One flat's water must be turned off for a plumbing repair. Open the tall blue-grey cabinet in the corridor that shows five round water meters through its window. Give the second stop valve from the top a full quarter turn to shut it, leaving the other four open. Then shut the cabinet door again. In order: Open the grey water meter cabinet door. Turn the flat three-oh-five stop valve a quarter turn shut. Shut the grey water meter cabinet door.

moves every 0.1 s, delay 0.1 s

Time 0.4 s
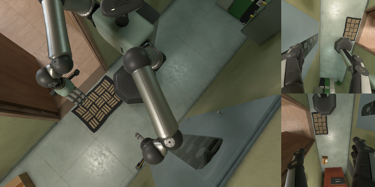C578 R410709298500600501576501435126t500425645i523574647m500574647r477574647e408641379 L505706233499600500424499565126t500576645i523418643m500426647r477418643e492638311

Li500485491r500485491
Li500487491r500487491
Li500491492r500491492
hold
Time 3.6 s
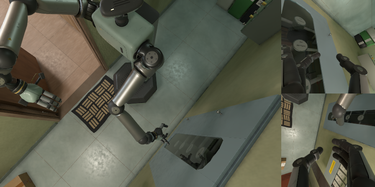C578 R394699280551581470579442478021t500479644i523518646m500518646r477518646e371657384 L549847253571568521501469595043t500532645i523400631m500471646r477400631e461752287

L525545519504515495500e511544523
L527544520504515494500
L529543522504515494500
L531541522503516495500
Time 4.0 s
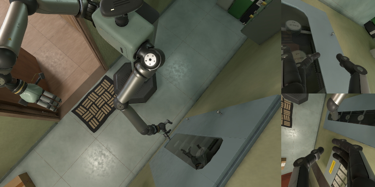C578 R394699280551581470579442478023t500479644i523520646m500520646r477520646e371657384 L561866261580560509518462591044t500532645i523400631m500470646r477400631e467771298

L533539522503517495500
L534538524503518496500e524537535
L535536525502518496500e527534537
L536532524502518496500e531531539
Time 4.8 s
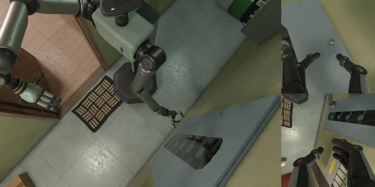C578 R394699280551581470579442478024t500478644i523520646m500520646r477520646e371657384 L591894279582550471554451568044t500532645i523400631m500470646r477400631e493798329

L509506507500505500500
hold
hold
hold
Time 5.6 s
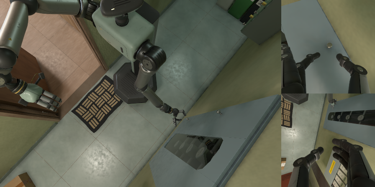C578 R394699281551581470579442478024t500478644i523520646m500520646r477520646e371657384 L593896281580550468557451566044t500532645i523400631m500470646r477400631e496799332

hold
hold
hold
L509504501t500497500i500498498m500503500r500498498
L518510500t500495500m500505500
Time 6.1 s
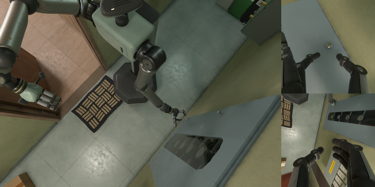C578 R394699281551581470579442478024t500478644i523520646m500520646r477520646e371657384 L593896281580550468557451566044t500532645i523400631m500470646r477400631e498799331

L524512498499500500500m500504500
L523513496m500505499
R501499502 L522513494t500489497i500500499m500516495r500500499
L519511493t500499500i500497497m500501500r500497497
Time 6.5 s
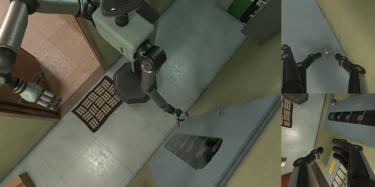C578 R394699281551581470579442478024t500478644i523520646m500520646r477520646e371657384 L603902279581550468557451567034t500527645i523400632m500476646r477401632e515800327

L511505496i500497498m500497502r500497498
L506500500i500498498m500493503r500495496
Li500496496m500496501
L499499501t500499501m500502500
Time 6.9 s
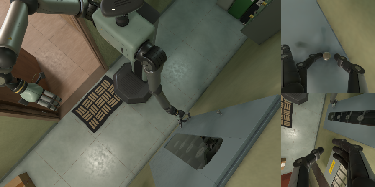C578 R394699281551581470579442478024t500478644i523520646m500520646r477520646e371657384 L607904277580550468557452566032t500526644i523400632m500476647r477399631e522799325

Lt500496501m500506500r500499499
Lt500496500
Lt500495500m500506500
Lt500494500m500506500
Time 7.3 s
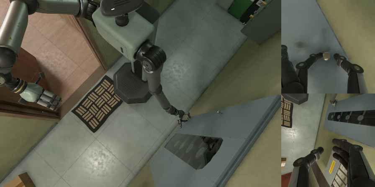C578 R394699281551581470579442478024t500478644i523520646m500520646r477520646e371657384 L607904277580550468557452566026t500523645i523398629m500480647r477399630e522799325

Lm500503500
Lt500495500m500501499
Lt500495500m500500499
Lt500495500
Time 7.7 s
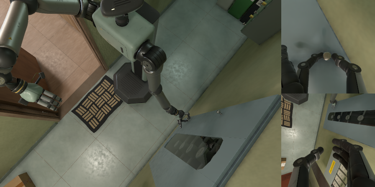C578 R394699281551581470579442478024t500478644i523520646m500520646r477520646e371657384 L607904277580550467557452566019t500518645i523398629m500481647r477399631e522799325

Lt500495500
Lt500495500
Lt500495498m500508497
Lt500488494i500504503m500521491r500502501
Lt500485493i500506505m500526489r500506505
L499499502t500486493i500506505m500523490r500508506
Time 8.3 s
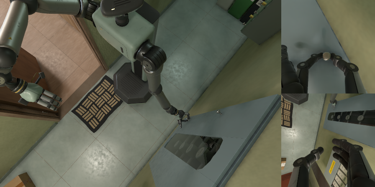C578 R394699281551581470579442478024t500478644i523520646m500520646r477520646e371657384 L607904277580550468557452566008t500511644i523399630m500485645r477401632e522799325

L494499505499499499500t500485493i500506505m500523489r500506505
L487499510498498498500t500483491i500506505m500528486r500504503
L480499516498497498500t500479489i500507505m500532483r500503502
L474499519497496497500t500477487i500507504m500535479r500504503
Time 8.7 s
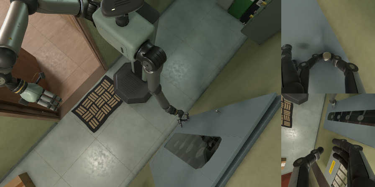C578 R394699281551581470579442478024t500478644i523520646m500520646r477520646e371657384 L604905280582548468555452568006t500510644i523406636m500486645r477407637e517800327

L469499522497495496500t500474484i500507504m500539475
L464499524497495495500t500472482i500507504m500542471r500503502
L460500524496494494500t500475484i500507504m500539474r500503502
L458500523496494494500t500475484i500507504m500540473
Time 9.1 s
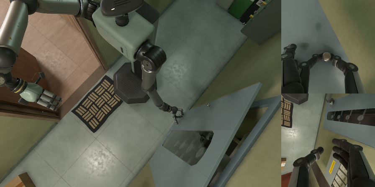C578 R394699281551581470579442478024t500478644i523520646m500520646r477520646e371657384 L590905289586542472548452573005t500509643i523415641m500486645r477410639e505800332

L459500521497494495500t500474483i500507503m500542471
L461499519497494495500r500502501
L467499515498494496500
L472500512498495496500
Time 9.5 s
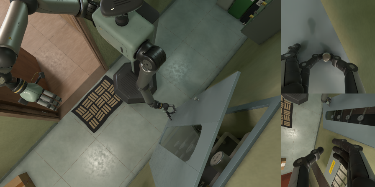C578 R394699281551581470579442478024t500478644i523520646m500520646r477520646e371657384 L572905298591535478537452579005t500509643i523422645m500486645r477412641e497799332

L480500509499497497500t500474484r500503502
R501499502 L486499506499498498500
L493499504
L499499502499499499500r500501500
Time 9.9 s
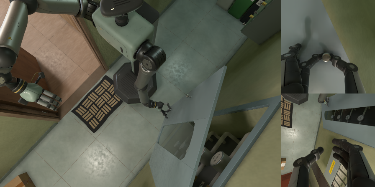C578 R394699281551580470579442478024t500478644i523520646m500520646r477520646e371656384 L564905301593532482533452581004t500508643i523423645m500486645r477414642e496799331

hold
hold
Lt500482490m500536480
Lt500496501i500501501m500517494r500503502
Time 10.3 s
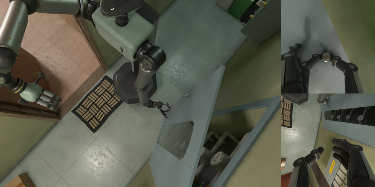C578 R394699281551580470579442478024t500478644i523520646m500520646r477520646e371656384 L564905301593532482532452582005t500509643i523423645m500486645r477415642e496799331

Lt500529509i500502501m500481507r500507503
Lt500556506i500503501m500449504r500510504
Lt500562500i500503501m500448502r500509503
L502499500t500545496m500458496
Lt500526493m500478494r500502501
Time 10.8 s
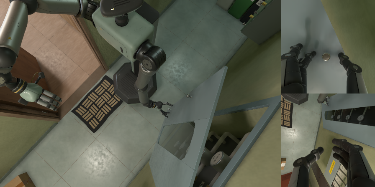C578 R394699281551581470579442478024t500478644i523520646m500520646r477520646e371656384 L564905301593532482532452582098t500557651i523426646m500442651r477425646e497799331

hold
Lt500506498
L493497504500500499500t500501498i500504500m500502499r500505500
L479494508500500498500t500496499i500508500m500506500r500508500
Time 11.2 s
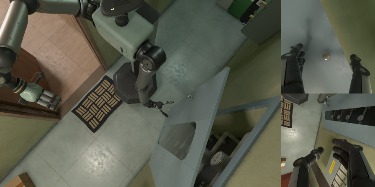C578 R394699281551581470579442478024t500478644i523520646m500520646r477520646e371656384 L564904301593531482532452582126t500573646i523426646m500427647r477426647e497799331

L473494510500501498500t500492499i500510500m500509500r500510500
L478496510501502498500t500490500i500510500m500510500r500510500
L492500509503506498500t500490500i500511500m500511500r500511500
L510505508506512498500t500492500i500511500m500511500r500511500
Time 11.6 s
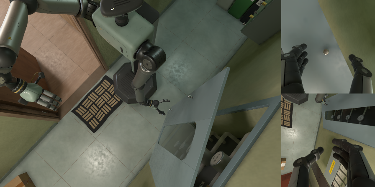C578 R393699281551580470579442478024t500478644i523520646m500520646r477520646e371656384 L554903305594529480532450580109t500565645i523438647m500438647r477438647e491799335

L522508509508516498500t500494500i500512500m500511500r500511500
L525508509508517498500t500494500i500511500m500511500r500511500
L523507510507517499500t500493500i500511500m500511500r500511500
L521506511507517499500t500492499i500512500m500511500r500511500
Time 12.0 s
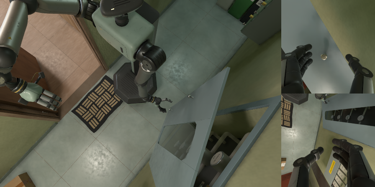C578 R394698281551581470579442478024t500478644i523520646m500520646r477520646e371656384 L563906308588529463547440565088t500557646i523452647m500451647r477452647e501801345

L519505512508517499500t500491499i500512500m500512500r500512500
L518504513508517498500t500491500i500512500m500512500r500512500
L517503514507518498500t500490500i500512500m500512500r500512500
L516502515506518499500t500490500i500505500m500505500r500505500
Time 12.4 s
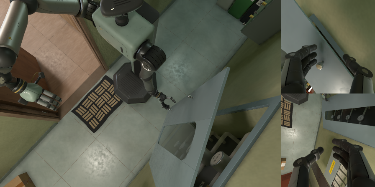C578 R394699281551580470579442478024t500478644i523520646m500520646r477520646e371657384 L571908313577532445560433544066t500548645i523465647m500464647r477465647e510802355

L514500514506517499500t500490500i500505500m500505500r500505500
L514499514507517498500t500490500m500504500
L513498512507517498500t500489500
L514498511506518498500t500496499i500503499m500503499r500503499e529494515
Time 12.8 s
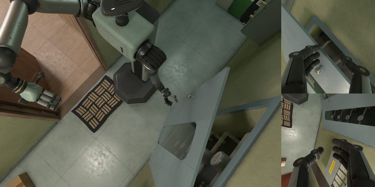C578 R394699281551581470579442478024t500478644i523520646m500520646r477520646e371657384 L576909318562537430566428520049t500537645i523471647m500471647r477471647e519800365

L514497510506518498500t500486497i500508498m500508498r500508498e532493511
L514495508506517498500t500498500i500501500m500500499r500501500e529492511
L514494506506518498500t500498500m500500501r500500501e528491511
L515493503506518498500t500501501i500496501m500496501r500496501e529491509
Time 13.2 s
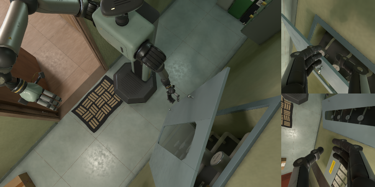C578 R394699281551581470579442478024t500478644i523520646m500520646r477520646e371657384 L582907321543542420566425496036t500529644i523475646m500475646r477475646e532796370

L515492500505518498500e528490507
L516491497505518498500m500499500e529489504
L515490494506518498500e529489501
L516489490506518498500
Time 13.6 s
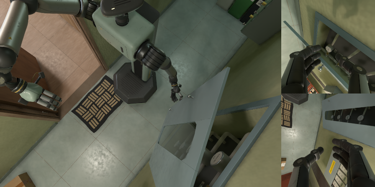C578 R394699281551581470579442478024t500478644i523520646m500520646r477520646e371657384 L588904321523548415559424472040t500530645i523472646m500472647r477472647e544792372

L515488489505518498500
L514489488505518498500
L512489487505517498500
L511488485505517498500
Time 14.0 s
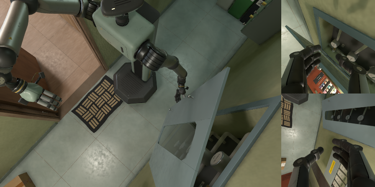C578 R394699281551581470579442478024t500478644i523520646m500520646r477520646e371657384 L593900315502555416546425452040t500530645i523472646m500472647r477472647e556787369

L508488484505518498500
L506488482505518498500
L503488481506518499500
L500488480506518499500
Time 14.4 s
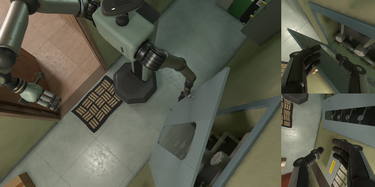C578 R394699281551581470579442478024t500478644i523520646m500520646r477520646e371657384 L596895308482561423529428436040t500530645i523472646m500472647r477472647e567781363

L497489480505518499500
L494490480505518499500
L491489479505518499500
L488489480505518500500
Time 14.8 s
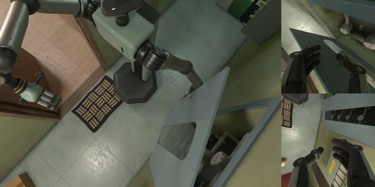C578 R394699281551581470579442478024t500478644i523520646m500520646r477520646e371657384 L594891299464568436509434425040t500530645i523472646m500472647r477472647e575775354

L486491482505517500500
L485492483505515500500
L485494488505511501500
L487496494504506501500
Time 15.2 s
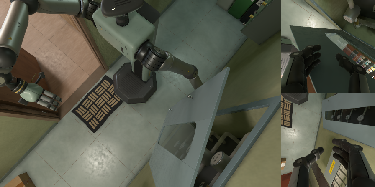C578 R394699281551581470579442478024t500478644i523520646m500520646r477520646e371657384 L587888291451572451490440421040t500530645i523472646m500472647r477472647e579771345

L485499501503503501500
L482500506502502502500e498501507
L475501509502501502500e497503514
L466502513503501502500e497502523
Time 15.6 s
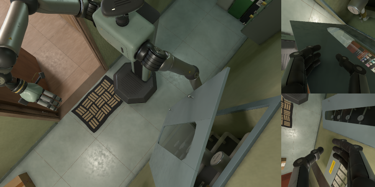C578 R394699281551581470579442478024t500478644i523520646m500520646r477520646e371657384 L580888291447573457487443419040t500530645i523472646m500472647r477472647e579771349

L460502514504501502500e496502528
L457501512505501502500
L452501511505500502500
L447501510505499501500
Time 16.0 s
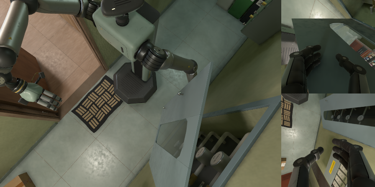C578 R394699281551581470579442478024t500478644i523520646m500520646r477520646e371657384 L563889297445575463488449415040t500530645i523472646m500472647r477472647e577772361

L446501508506499500500
L445501507506498500500e484510521
L445500504505498500500e481512519
L444500503505498499500
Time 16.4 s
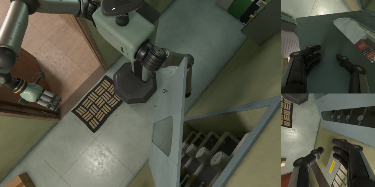C578 R394699281551581470579442478024t500478644i523520646m500520646r477520646e371657384 L539890300445577468490456411040t500530645i523472646m500472647r477472647e570775371

L444500500505497499500
L444499498505497499500
L445499496505497499500e476516505
L445499494505496499500
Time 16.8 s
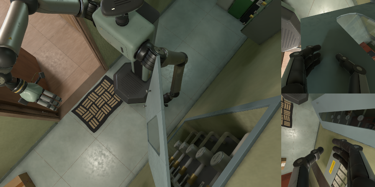C578 R394699281551581470579442478024t500478644i523520646m500520646r477520646e371657384 L515890299448581472493463407040t500530645i523472646m500472647r477471647e561781374

L445499492504496499500r500501500
L447498489504496499500
L450498487504497500500e473518491
L453498487504497500500
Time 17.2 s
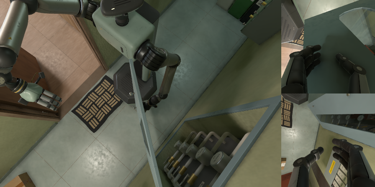C578 R394699281551581470579442478024t500478644i523520646m500520646r477520646e371657384 L492890295451583475498470405040t500530645i523472646m500472647r477472647e550789372

L458498487503497500500
L464498487503497500500
L468498488503497500500
L473498489502498500500e479510489
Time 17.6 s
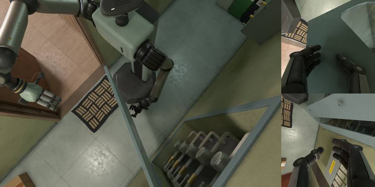C578 R394699281551581470579442478024t500478644i523520646m500520646r477520646e371657384 L474889289451584477502475403040t500529645i523472646m500472647r477472647e541795366

L476498489501498500500
L478498489501498500500
L481498491502498500500
L483498491
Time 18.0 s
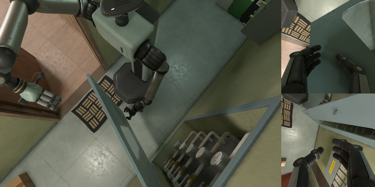C578 R394699281551581470579442478024t500478644i523520646m500520646r477520646e371656384 L464889283452585477505477403040t500529645i523472646m500472647r477472647e534798362

L485498492501499500500
L488498493
L491499495500499500500
hold
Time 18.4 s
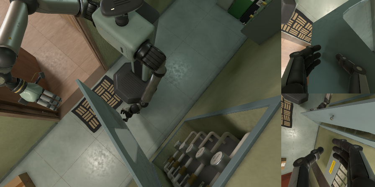C578 R394699281551581470579442478024t500478644i523520646m500520646r477520646e371656384 L458888280452585478507479403040t500529645i523472646m500472647r477472647e530799359

hold
hold
hold
L509488496499499498500e502499505
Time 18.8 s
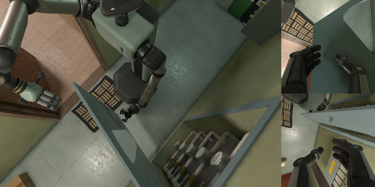C578 R394699281551581470579442478024t500478644i523520646m500520646r477520646e371656384 L457888280453585478507479403040t500529645i523472646m500472647r477472647e530799359

L519477491498497497500e507497508
L524468485497496495500e511496506
L526462479497496494500e511497502
L526461475496495494500e509499498
